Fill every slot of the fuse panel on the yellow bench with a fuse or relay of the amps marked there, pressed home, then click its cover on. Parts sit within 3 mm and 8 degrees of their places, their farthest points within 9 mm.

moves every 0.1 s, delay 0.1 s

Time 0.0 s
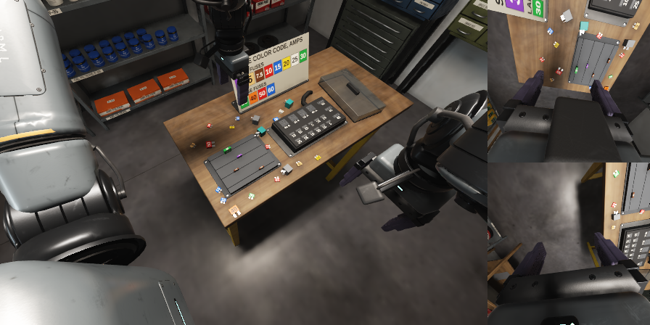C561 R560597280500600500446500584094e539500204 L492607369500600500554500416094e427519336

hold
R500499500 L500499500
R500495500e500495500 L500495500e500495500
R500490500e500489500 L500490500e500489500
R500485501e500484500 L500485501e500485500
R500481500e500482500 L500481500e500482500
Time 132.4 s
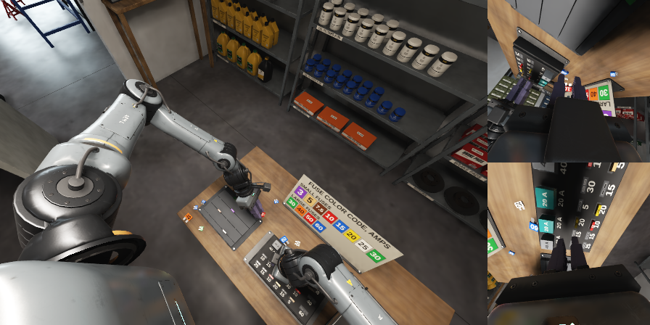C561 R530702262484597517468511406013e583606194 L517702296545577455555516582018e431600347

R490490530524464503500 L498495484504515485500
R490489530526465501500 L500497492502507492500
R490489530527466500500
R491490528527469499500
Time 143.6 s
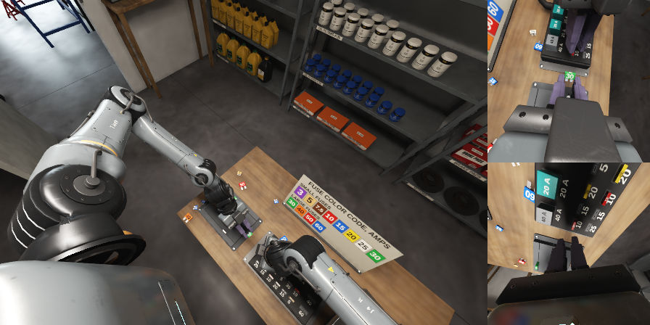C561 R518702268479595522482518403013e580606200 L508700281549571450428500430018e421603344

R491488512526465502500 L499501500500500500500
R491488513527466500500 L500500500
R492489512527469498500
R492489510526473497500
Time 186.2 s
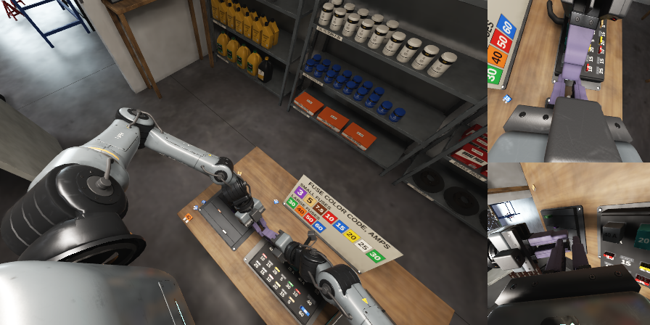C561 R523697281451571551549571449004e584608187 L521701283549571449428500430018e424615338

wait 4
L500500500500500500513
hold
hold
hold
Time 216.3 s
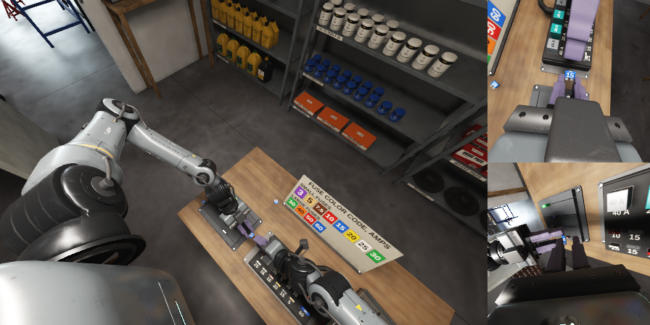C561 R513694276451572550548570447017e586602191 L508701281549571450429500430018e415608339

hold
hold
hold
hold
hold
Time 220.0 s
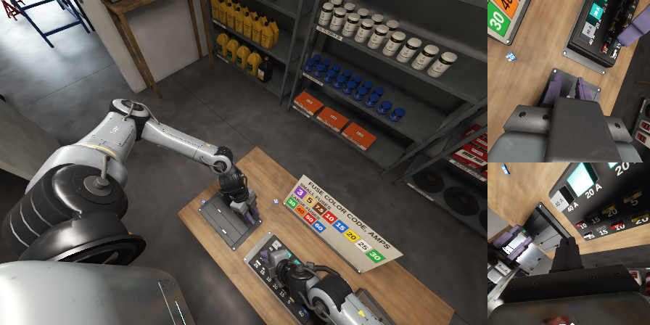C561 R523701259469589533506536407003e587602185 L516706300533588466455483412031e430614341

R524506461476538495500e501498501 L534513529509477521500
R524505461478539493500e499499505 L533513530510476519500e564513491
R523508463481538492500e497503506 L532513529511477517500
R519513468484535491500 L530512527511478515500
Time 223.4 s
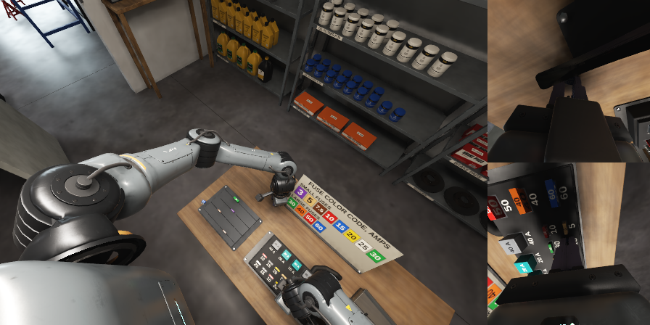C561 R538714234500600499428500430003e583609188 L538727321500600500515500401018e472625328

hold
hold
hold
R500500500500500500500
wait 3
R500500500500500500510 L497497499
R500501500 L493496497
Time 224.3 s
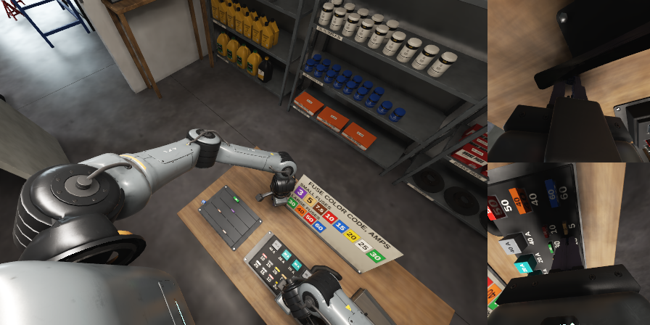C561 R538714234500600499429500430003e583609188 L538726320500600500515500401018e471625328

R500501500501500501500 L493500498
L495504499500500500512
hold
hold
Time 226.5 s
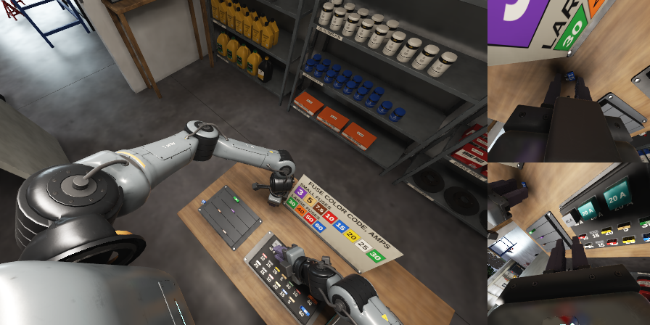C561 R531696270458580543534558426016e589599183 L536724321500600500454500411030e471620332

R495493523520481498500 L501500502500538500500
R496495515514488498500 L501500503500538500500
R498498507508494499500 L501500503500538500500
R500500502 L501500502500537500500
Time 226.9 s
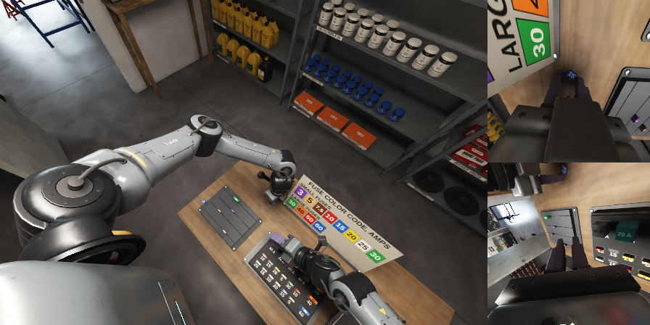C561 R529693277451571551549571450016e588600185 L536724322500600500412500452030e473617334

L500500501500531500500
L500502501500522500500
L500505501500512500500
L500506500
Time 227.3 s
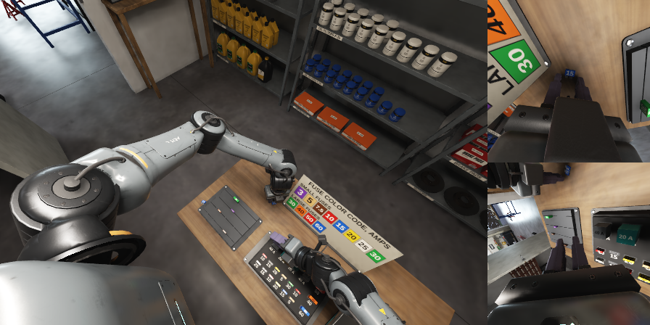C561 R529693277451570551549571450016e588601184 L536725323500600500401500485030e475615334

L500506500
L500504501500499500479
L500502500
L500501500500500500500
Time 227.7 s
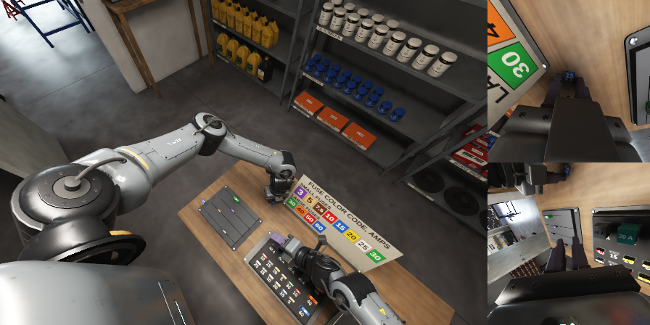C561 R529693277451570551549571450016e588601184 L536726323500600500401500485026e476616333

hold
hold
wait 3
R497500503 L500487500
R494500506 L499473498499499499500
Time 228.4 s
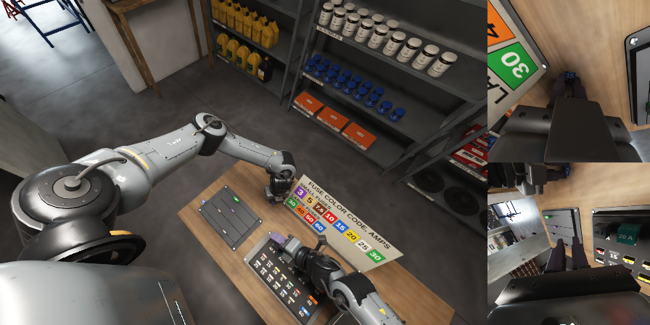C561 R529693277451570551549571449016e588601185 L536726323500600500401500485018e475615334

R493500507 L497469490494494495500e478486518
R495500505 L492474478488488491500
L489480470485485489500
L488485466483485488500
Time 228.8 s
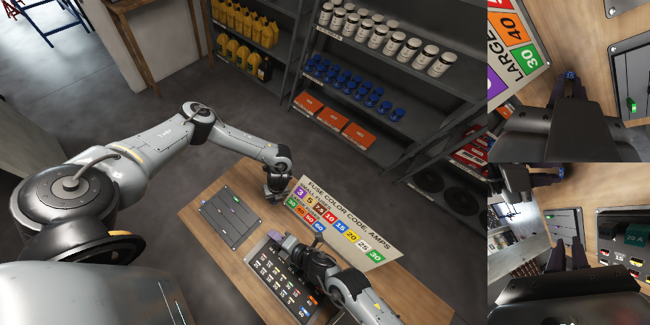C561 R526693280450570551549571450016e587601187 L534713316510599489404507472019e460611341

R500500500 L488487464482485489500
L487487464481485490500
L487487465481486490500
L487486466480487491500
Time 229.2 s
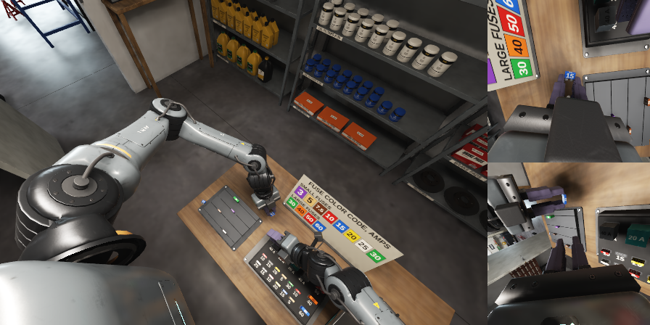C561 R526693280451570551549571450016e587601187 L528707301531590468415511449018e441612343

L488486468480488493500
L489488471482489494500
L492491478487492495500
L494494486491495497500
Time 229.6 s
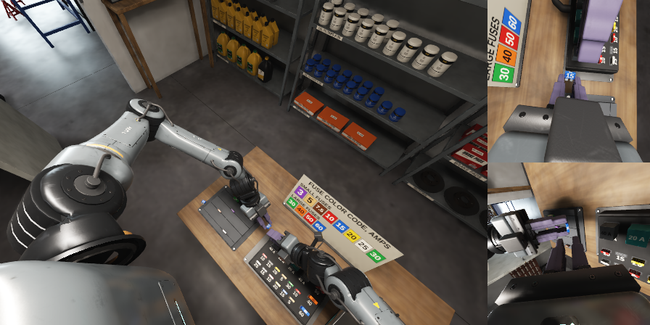C561 R526693280451570551549571450016e587601187 L523701287546575452426503433018e428612342

L498497493
hold
L500500500499500500500
hold
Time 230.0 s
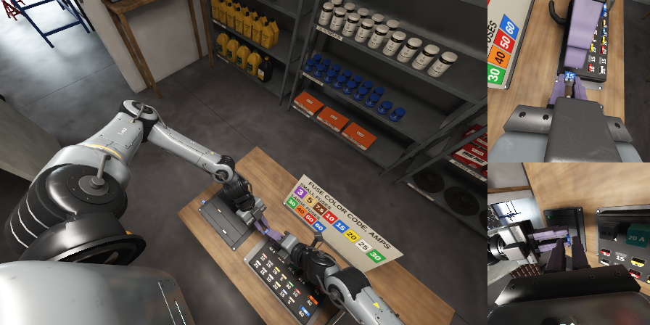C561 R527693280451570551549571450016e587601187 L522700284549571449428500430018e427612341

hold
hold
hold
hold
R498503503499500500500
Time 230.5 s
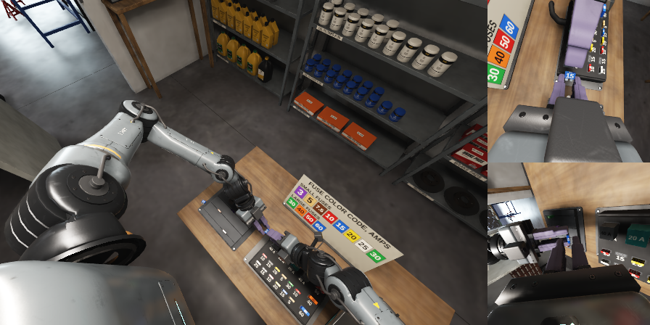C561 R526693280451570551549571450016e587601187 L522700285549571449428499430018e427612341

R495506506
R494507507
R495507505
R497506503
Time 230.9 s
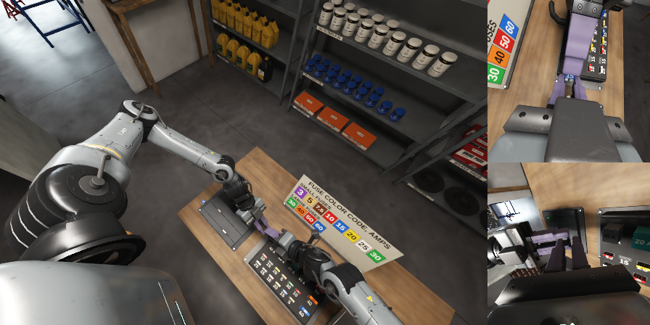C561 R525696282451571550549571449016e585604190 L522700285549571449428499430018e427612341

R497504502
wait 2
R501500500500500500483
hold
R500500500
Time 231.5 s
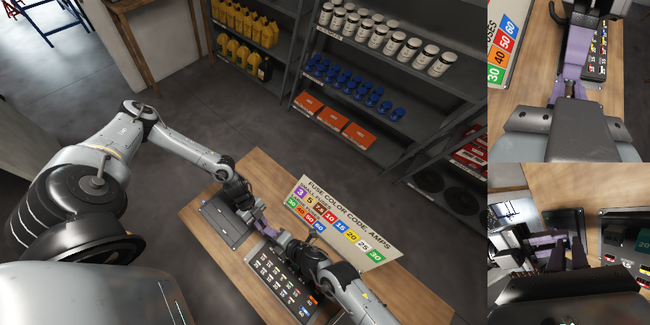C561 R524697283450571550549571449016e585605191 L522700285549571449428499430018e427612341

hold
hold
hold
hold
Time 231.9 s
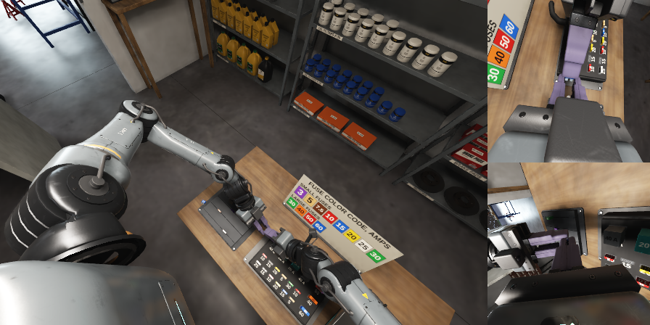C561 R524697283450571550549571449003e585605191 L522700285549571449428499430018e427612341

hold
L500500500500500500513
hold
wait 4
R503500496498502500500 L494499505501500500500
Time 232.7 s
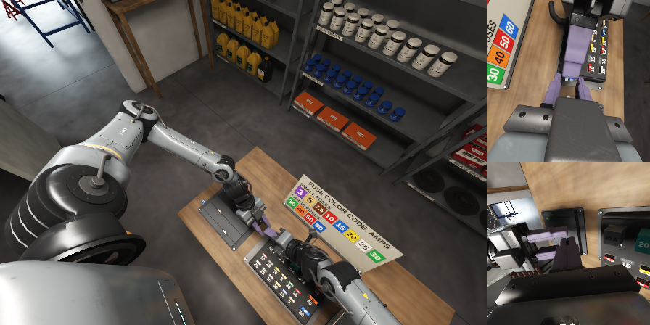C561 R524697283450571550549571449003e585605191 L522700285549571449428499430031e427612341

R507501489493506501500 L484497515502500501500
R508502484486513503500 L470499522506502504500
R505505482477523503500e502493502 L456505526513504508500
R503507480471530503500 L447509527518505511500
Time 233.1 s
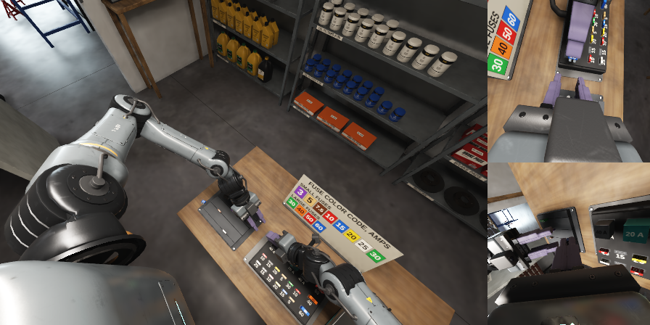C561 R527698277456577546538562431003e586603189 L512700292545576454427502432031e420604343

R501506480470534501500 L444510527519505512500
R500506479472535499500 L444510526518505513469
R500506479475537497500 L444510525518506514500
R500506479477538495500e488506522 L444509526518506514500
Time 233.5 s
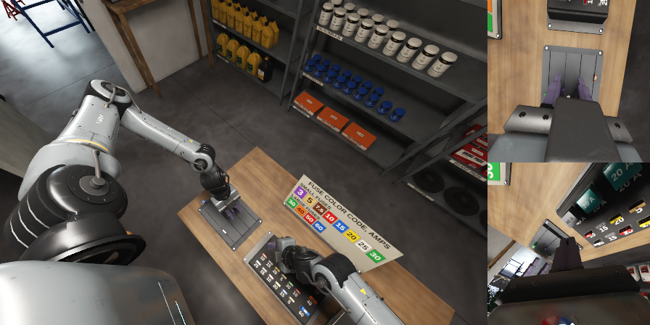C561 R527701268474593527492526404003e583605195 L488704304526593475421506439031e412595344

R500507479478539493500e484507526 L444509526518506514500
R500509481481537492500e481510526 L448512524517506514500
R500511484484534491500 L455517521515506514500
R501515488489525492500 L469521514511505511500
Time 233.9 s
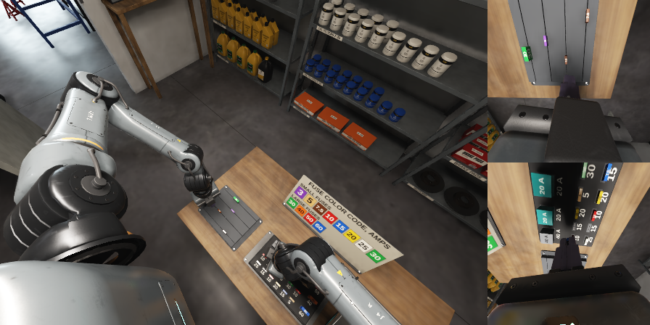C561 R528704260494600506441502419003e576609205 L464710315504600499415503448000e409592343

R500518495495512496500 L486522507507502506500
R500515498 L497517501503501503500e511513501
R500507499
hold
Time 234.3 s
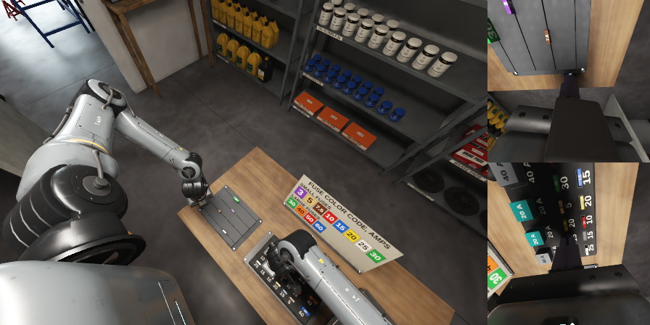C561 R528711257500600500428500430003e572612207 L458717317495600508413500452000e412597343

hold
R500500500
hold
hold
hold
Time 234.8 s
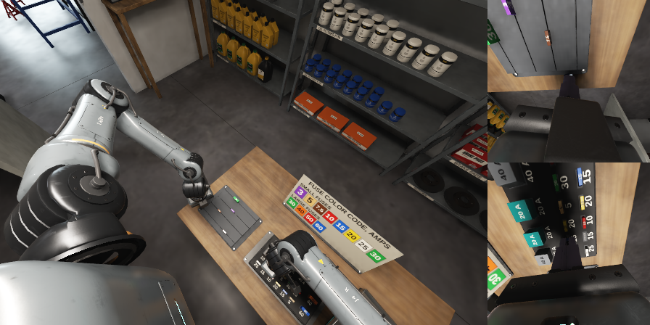C561 R528710257500600500428500430003e572612207 L458717318495600508413500451000e412597343

hold
R500502500
R500504500
R500505500
R500505500
R501507499
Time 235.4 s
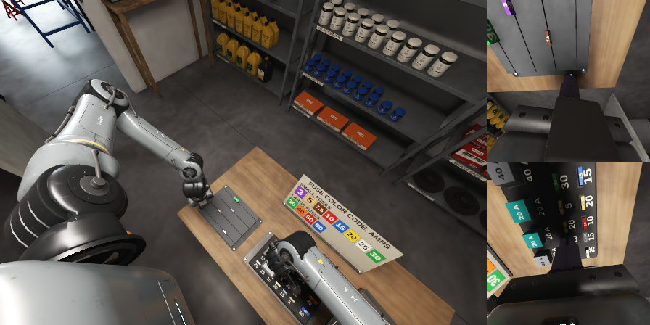C561 R528712257500600500428500430003e572613207 L458717317495600508413500451000e412597343

R501509498
R502511497
R502513497
R502514497
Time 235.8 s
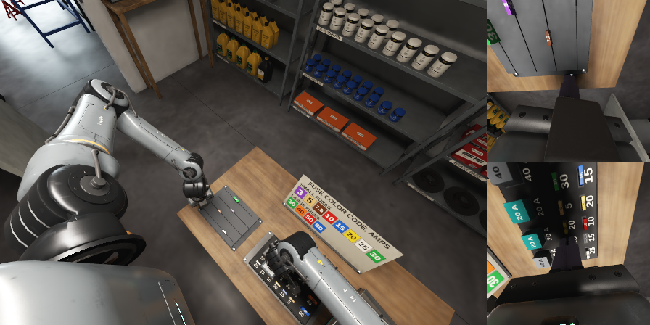C561 R528713257499600500428500430003e572614206 L458717318495600508413500451000e412597343

hold
R500510499
R499510500
hold
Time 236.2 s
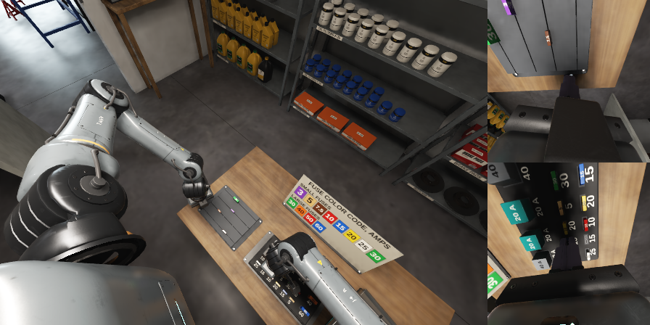C561 R528714257500600500428500430003e571614207 L458717317495600508413500451000e412597343

R498510501
R499506500
R500502500
R500501500
